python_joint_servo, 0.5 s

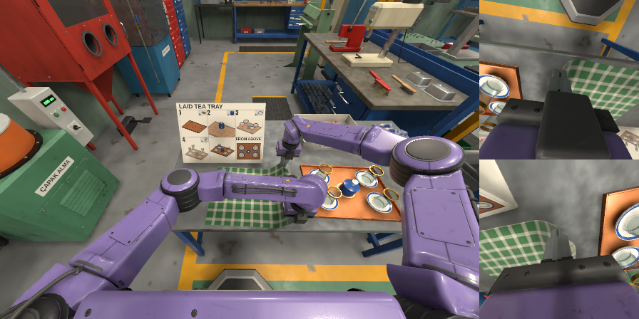R joints 103 30 55 74 87 78 18, 598 -205 880, 1 0 -100, -6 -100 0, 2. L joints 75 -14 89 81 -71 -109 -54, 339 -188 880, 1 -1 -100, 6 100 -1, 3. Torso joints 755. Base. Head 0 50. Camera 127 -1 1466, 64 0 -77, 0 -100 0
right.servo_j([1.794, 0.523, 0.965, 1.299, 1.522, 1.363, 0.322])
right.gripper.move(0.002)
left.servo_j([1.303, -0.238, 1.549, 1.408, -1.234, -1.901, -0.941])
left.gripper.move(0.003)
torso.move(0.755)
base.move(0.000, 0.000, 0.000)
head.move(0.002, 0.872)

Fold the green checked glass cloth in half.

right.servo_j([1.874, 0.402, 1.016, 1.298, 1.529, 1.443, 0.407])
right.gripper.move(0.004)
left.servo_j([1.428, 0.000, 1.606, 1.710, -1.062, -1.985, -0.844])
left.gripper.move(0.004)
